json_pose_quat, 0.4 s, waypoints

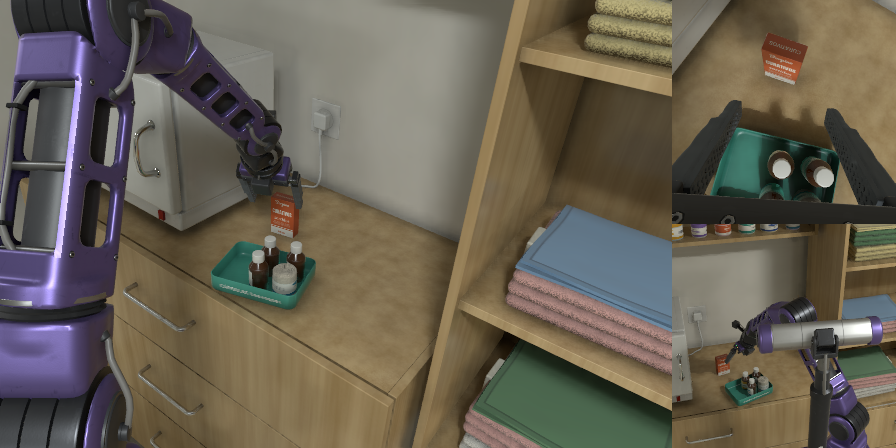R 588 249 959, 51 26 -82, 46 -89 0, 80. Camera -92 -350 1480, 70 47 -53, 59 -80 7
{"arm": {"position": [0.588, 0.249, 0.959], "rotation": [0.071, -0.928, -0.224, -0.290], "gripper": 0.080}}

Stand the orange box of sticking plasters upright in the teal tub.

{"arm": {"position": [0.631, 0.288, 0.943], "rotation": [0.039, -0.946, -0.109, -0.302]}}
